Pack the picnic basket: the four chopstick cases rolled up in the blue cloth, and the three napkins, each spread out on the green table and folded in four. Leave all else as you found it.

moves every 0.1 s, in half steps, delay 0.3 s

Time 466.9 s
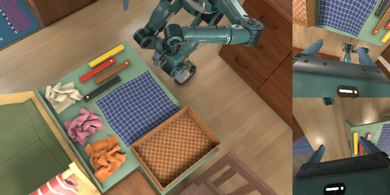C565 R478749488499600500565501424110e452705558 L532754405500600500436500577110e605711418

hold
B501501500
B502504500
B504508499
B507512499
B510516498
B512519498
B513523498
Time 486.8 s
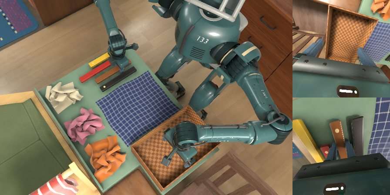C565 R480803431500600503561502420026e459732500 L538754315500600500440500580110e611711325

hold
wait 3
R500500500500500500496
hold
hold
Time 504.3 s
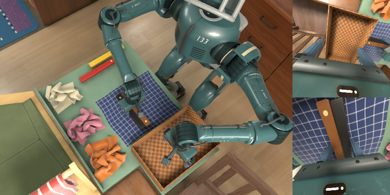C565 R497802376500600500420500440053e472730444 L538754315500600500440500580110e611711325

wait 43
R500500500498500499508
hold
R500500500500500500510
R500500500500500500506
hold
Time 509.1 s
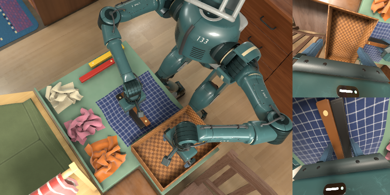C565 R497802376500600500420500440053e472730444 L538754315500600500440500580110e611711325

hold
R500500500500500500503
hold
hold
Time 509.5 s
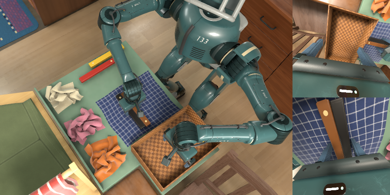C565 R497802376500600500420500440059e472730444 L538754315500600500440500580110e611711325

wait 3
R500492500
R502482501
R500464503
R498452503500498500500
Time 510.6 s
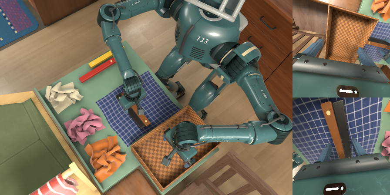C565 R497795376500600500420500439062e471726446 L538754315500600500440500580110e611711325

R469486532500466500500
R468488531500466500497
R468492531500468500500
R468494531502468501500
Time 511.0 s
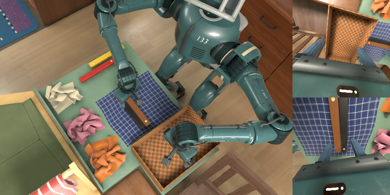C565 R491788382500600499435500424059e468724453 L538754315500600500440500580110e611711325

R469496532502466501500
R468496531500468500497
R466500532500468500500
R466502532500468500500
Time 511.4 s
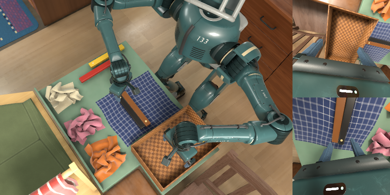C565 R484786389500600500456500410056e464724461 L538754315500600500440500580110e611711325

R465502531500466500500
R465502531500466500497
R463504530500468500500
R463504530502468501500
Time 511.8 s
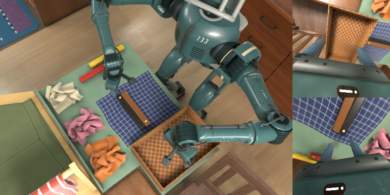C565 R477786396500600499480500402053e461725469 L538754315500600500440500580110e611711325

R462504532502468501500
R462506532500468500497e496500532
R462508532500466500500
R461508533500466500500
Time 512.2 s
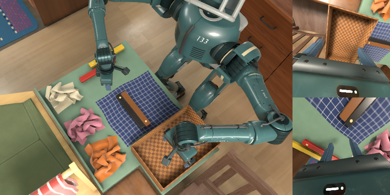C565 R470786401500600499501499400050e459726477 L538754315500600500440500580110e611711325

R460510535500468500500
R460510535500468500497
R458512536502468501500
R457518538500468503500
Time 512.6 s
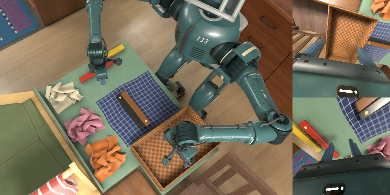C565 R461788409500600500529499404047e459727484 L538754315500600500440500580110e611711325

R464530536500474500500
R473536527500482500500
R483530517500488500500
R490520510500492500497
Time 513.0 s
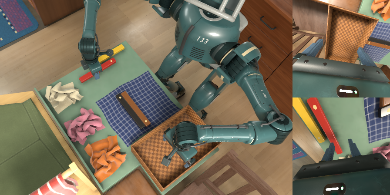C565 R451791416500600500552500414044e458730491 L538754315500600500440500580110e611711325

R496508505500498500497
hold
hold
hold
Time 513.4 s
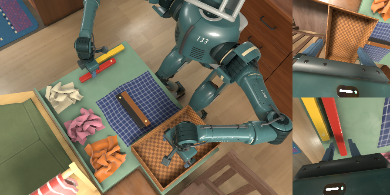C565 R447797421501600500560499420041e458733495 L538754315500600500440500580110e611711325

hold
R500502500
R500504500
R500508500
R500510500
R500514500
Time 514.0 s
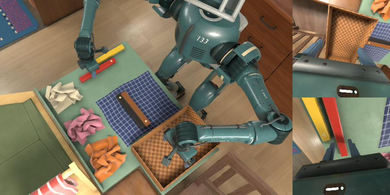C565 R447797421501600500560499420041e458733495 L538754315500600500440500580110e611711325

R500516500
R500514500
R500512500502498501500
R500508500
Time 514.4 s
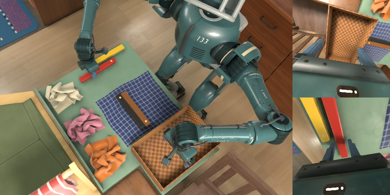C565 R447799421500600500560499420041e458734495 L538754315500600500440500580110e611711325

R500504500
R500502500
hold
hold
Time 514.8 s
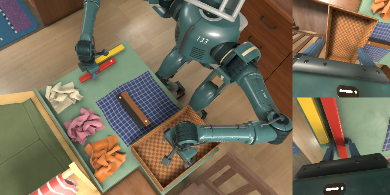C565 R447802421500600500561500420041e458735494 L538754315500600500440500580110e611711325

hold
R500500500500500500497
hold
R500500500499500502496
R500500500499500502496
R500500500500502500496
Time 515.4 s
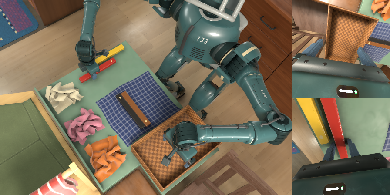C565 R447802421500600500561500420038e458735494 L538754315500600500440500580110e611711325

R498500499500502500496
R500500500500500500497
R500500500
R500500500500500500496
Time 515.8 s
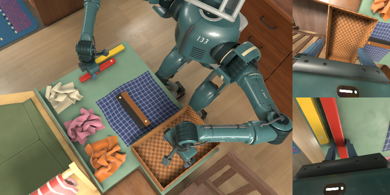C565 R447802421499600500560500420030e458735494 L538754315500600500440500580110e611711325

hold
R500500500500500500496
hold
hold
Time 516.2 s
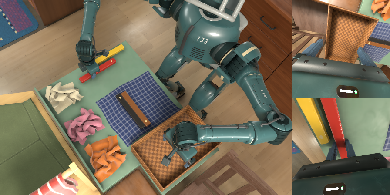C565 R447802421499600500560500420026e458735494 L538754315500600500440500580110e611711325

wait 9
R504498498
R510496497
R519494501
R527496510
R535498520e503492522
R537500527e504492525
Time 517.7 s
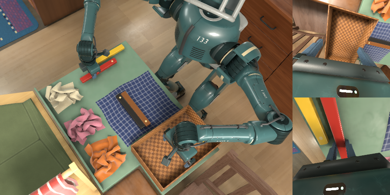C565 R448802421499600500560500420026e458735494 L538754315500600500440500580110e611711325

R539500528500500497500
R539500528
R535502526
R531502522
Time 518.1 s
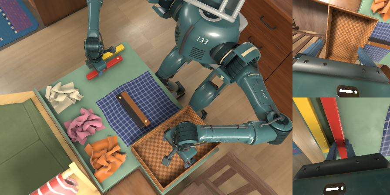C565 R456802425499600500560500420026e458734499 L538754315500600500440500580110e611712325

R521502515
R511502508
R505500504
R502500501
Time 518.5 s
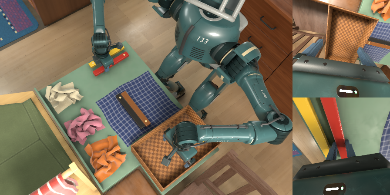C565 R463802431500600499560500420026e459734505 L538754315500600500440500580110e611711325

hold
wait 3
R500500500500500500510
hold
hold
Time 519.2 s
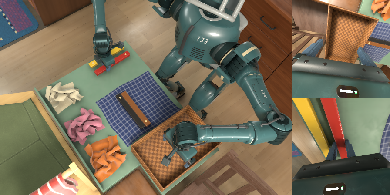C565 R464802431500600500560500420026e460734506 L538754315500600500440500580110e611711325

hold
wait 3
R500500500500500500496
hold
hold
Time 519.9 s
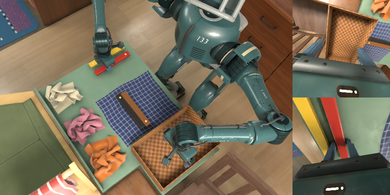C565 R464802431500600500560500420036e460734506 L538754315500600500440500580110e611711325

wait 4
R500496500
R500492500
R500484500
R502476501
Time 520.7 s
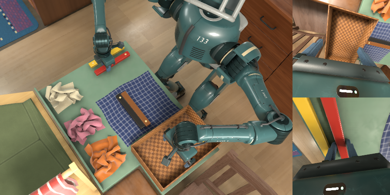C565 R464802431500600500560500420032e460734506 L538754315500600500440500580110e611711325

R502468504
R503470510
R506480519
R509492529500500500515
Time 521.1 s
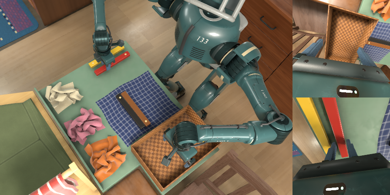C565 R464798432500600500560500420032e460733506 L538754315500600500440500580110e611711325

R512498531
R512502528500500500532
R509508524
R509514522501500498531
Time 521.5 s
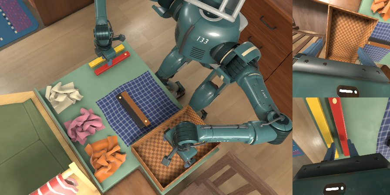C565 R465794436500600499560500420041e461732510 L538754315500600500440500580110e611711325

R507512515
R502508507
R500504503
hold
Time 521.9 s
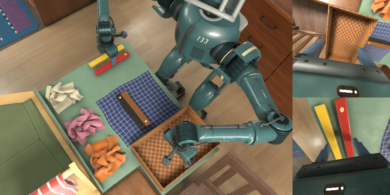C565 R467796441500600500560499420077e463733516 L538754315500600500440500580110e611711325

hold
R500502500
R500504500
R500508500
R500512500
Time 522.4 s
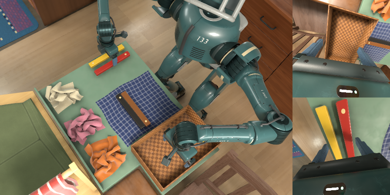C565 R468797442500600500560500420086e463734517 L538754315500600500440500580110e611711325

R500514500e499494494
R500514500e499494494
R498512499500500503500e498504499
R499512502e499508502
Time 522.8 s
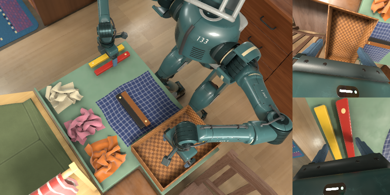C565 R468799442501600500560500420086e463734517 L538754315500600500440500580110e611711325

R499510502
R500506500
hold
hold
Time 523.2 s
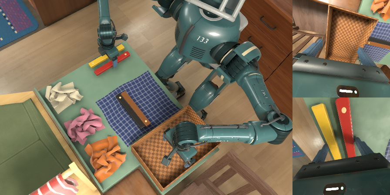C565 R467802442499600500560500420086e463734516 L538754315500600500440500580110e611711325

R500500500500498500497
hold
hold
R500500500500500500495
hold
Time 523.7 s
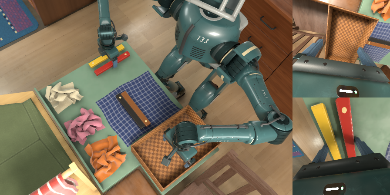C565 R467802442499600500561501421083e463735516 L538754315500600500440500580110e611711324

R500500500500500500495
hold
R500500500498500499495
hold
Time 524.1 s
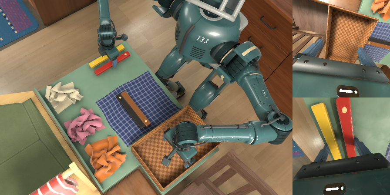C565 R467802442499600500561501421073e463735516 L538754315500600500440500580110e611711324

R498500499500500500495
hold
R500500500500500500495
hold
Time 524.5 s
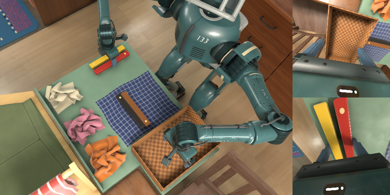C565 R467802442500600500561500421064e463735516 L538754315500600500440500580110e611711324

R500500500500500500495
hold
R500500500500500500495
hold
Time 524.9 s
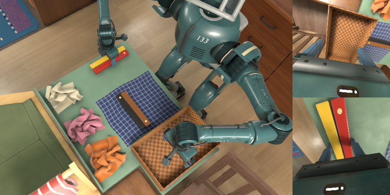C565 R467802442500600500561500421054e463735516 L538754315500600500440500580110e611711324

R500500500500500500495
hold
hold
hold
R500500500500500500504
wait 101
R500492500
R500484500
R502468497
R503456492501502498500
R506450482500508500500
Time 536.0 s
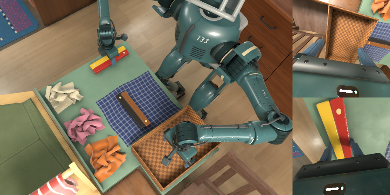C565 R467802442500600500561500421053e463735516 L538754315500600500440500580110e611711324

R511450471500514500500
R516460465500520500500
R517472460500526500500e490476456
R517482460500530500500
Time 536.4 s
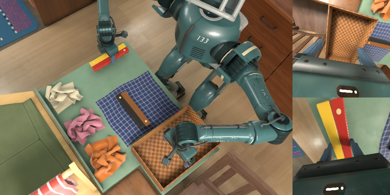C565 R468793440500600500559500419053e463732515 L538754315500600500440500580110e611711324

R517484460500530500500
R517486460500530500500
R516490462500530500500
R516492462498530499500
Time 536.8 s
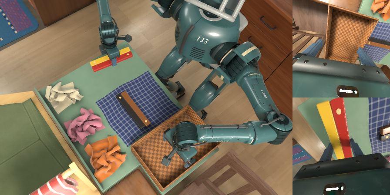C565 R472787432500600500543500410053e461727506 L538755315500600500440500580110e611711325

R516492462498528499500
R516494462500530500500
R518494461500530500500
R517496460500528500500
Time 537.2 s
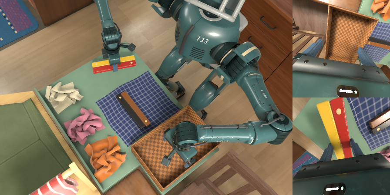C565 R475784424500600500521500402053e459725497 L538754315500600500440500580110e611711325

R518498459500528500500
R518500459500530500500
R518500459498530499500e506488455
R518502459498530499500
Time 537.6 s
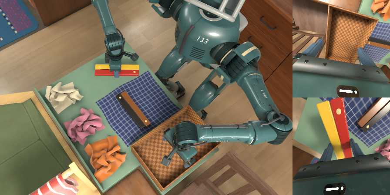C565 R479783415500600500499500400053e459724487 L538754315500600500440500580110e611711325

R518502459499530502500
R519504457500530500500
R519502457500530500500
R518504459500530500500
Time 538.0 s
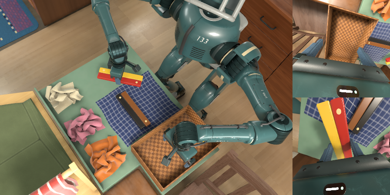C565 R482783407500600500479500402053e460722478 L538754315500600500440500580110e611711325

R516504457499530502500
R518506456500528500500
R519506457500528500500
R522510454498530499500
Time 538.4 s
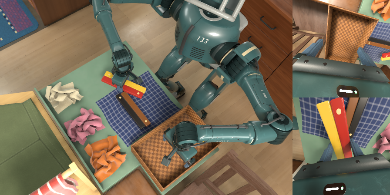C565 R487784397500600501455500411053e462722468 L538754315500600500440500580110e611711325

R522512454497530500500
R523516452500528500500
R523522452500526500500
R518532461500520500500
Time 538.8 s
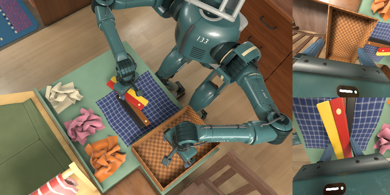C565 R491786387500600500436500423053e466722458 L538754315500600500440500580110e611711325

R512536474499512502500
R506530485499506502500
R504518491500504500500
R502508497
